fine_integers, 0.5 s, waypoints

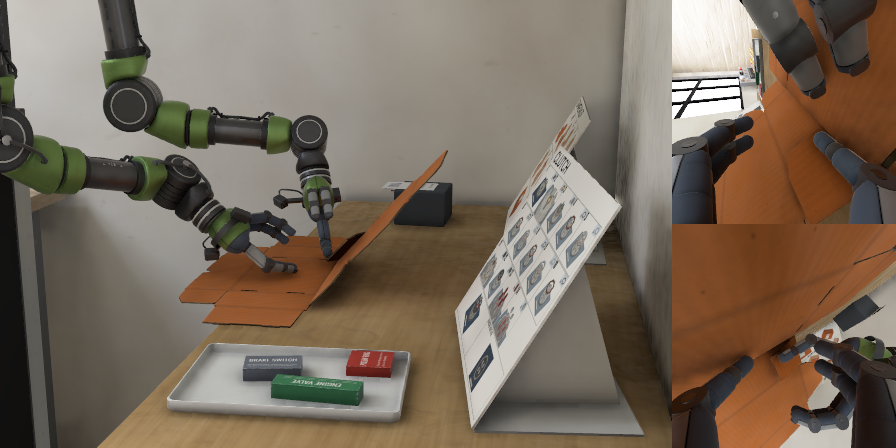R 443 112 916, 72 55 -43, -32 81 49, 66, tips 0 -42 145, 12 41 146, -12 41 146. L 509 131 949, 31 -89 -34, 2 37 -93, 65, tips 0 42 145, 12 -41 147, -12 -41 147. Base. Camera 904 -1537 1367, -21 95 -23, 98 22 -1
44280,11195,91650,-791,21008,7643,6583,0,-4218,14550,1152,4075,14648,-1152,4076,14648,50908,13084,94913,-2268,23629,-16118,6536,0,4150,14531,1151,-4110,14658,-1152,-4081,14655,0,0,0

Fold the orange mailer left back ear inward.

44296,10892,90552,-654,21213,7771,8756,0,-6315,14416,1152,4110,14651,-1152,4110,14651,48916,17041,97156,715,24648,-15749,6624,0,4148,14563,1152,-4091,14668,-1151,-4040,14674,4,-12,-4
